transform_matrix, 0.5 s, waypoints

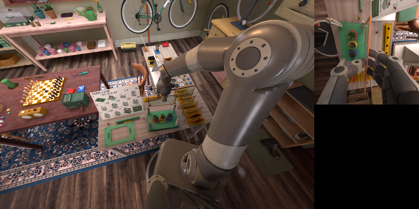R 467 265 298, 10 7 -99, 90 41 12, 0, tips 0 -12 175, 30 9 178, 0 9 178, -30 8 178. Base. Head 16 58. Camera 6 176 947, 50 15 -85, 28 -96 0
matrix: -0.418 0.903 0.101 0.467 0.908 0.413 0.071 0.265 0.022 0.122 -0.992 0.298; gripper: 0.000; thumb: 0.000 -0.012 0.175; index: 0.030 0.009 0.178; middle: 0.000 0.009 0.178; ring: -0.030 0.008 0.178
base: 0.000 0.000 0.000
head: 0.282 1.021

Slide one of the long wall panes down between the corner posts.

matrix: -0.417 0.902 0.111 0.466 0.909 0.413 0.058 0.267 0.006 0.125 -0.992 0.217; thumb: 0.000 0.009 0.165; index: 0.030 -0.002 0.173; middle: 0.000 -0.004 0.172; ring: -0.030 -0.002 0.173
head: 0.280 1.021
